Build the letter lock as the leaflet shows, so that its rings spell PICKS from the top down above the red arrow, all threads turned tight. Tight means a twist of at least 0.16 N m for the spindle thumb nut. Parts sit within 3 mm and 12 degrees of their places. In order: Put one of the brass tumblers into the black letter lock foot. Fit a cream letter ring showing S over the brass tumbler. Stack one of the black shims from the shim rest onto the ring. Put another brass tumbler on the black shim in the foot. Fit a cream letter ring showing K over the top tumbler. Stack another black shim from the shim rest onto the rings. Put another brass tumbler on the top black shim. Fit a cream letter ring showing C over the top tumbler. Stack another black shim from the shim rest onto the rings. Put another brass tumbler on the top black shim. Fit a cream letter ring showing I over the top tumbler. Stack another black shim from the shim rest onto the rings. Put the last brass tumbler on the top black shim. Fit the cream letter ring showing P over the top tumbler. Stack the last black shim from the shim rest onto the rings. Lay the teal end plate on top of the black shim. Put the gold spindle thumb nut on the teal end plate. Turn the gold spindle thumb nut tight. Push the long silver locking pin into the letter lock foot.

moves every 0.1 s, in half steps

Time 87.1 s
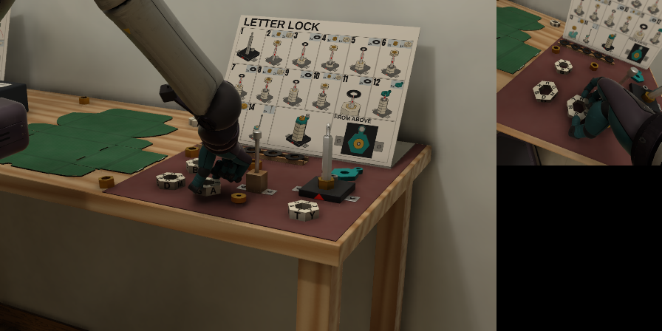C519 R483612552467593518548500588028t516518607i516576608m506545563r490543556l478542551e445501479

R506402500
R515380501
R535370502
R558372503
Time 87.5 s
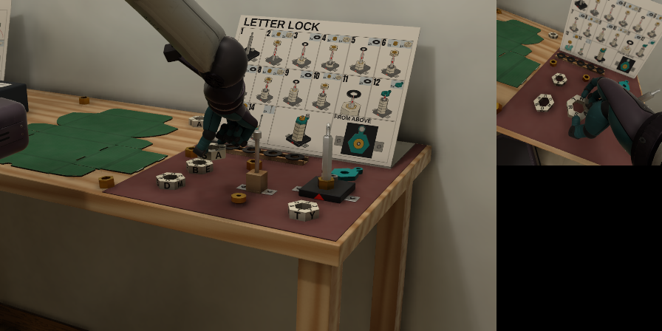C519 R486595551467593518548500588028t516518607i516576608m506545563r490543556l478542551e438490483

R583384506500498500500
R604400507
R619416506
R627428507500498500500
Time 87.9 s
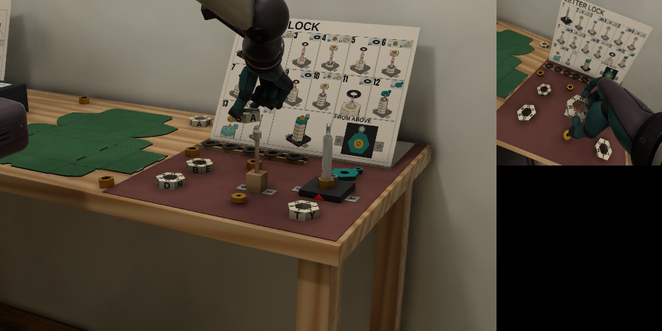C519 R503579552467593517547500588028t516518607i516576608m506545563r490543556l478542551e438486489

R633440507
R638454506500498500500
R643470508500498500500
R640492507500498500500
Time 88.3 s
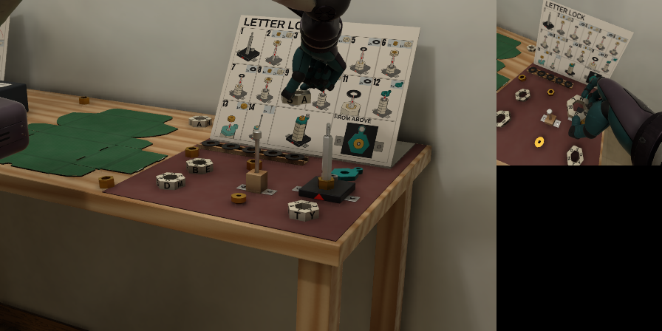C519 R525572553467593517546500589028t516518607i516576608m506545563r490543556l478542551e450495496

R608536506
R569582503
R534618499
R513634498
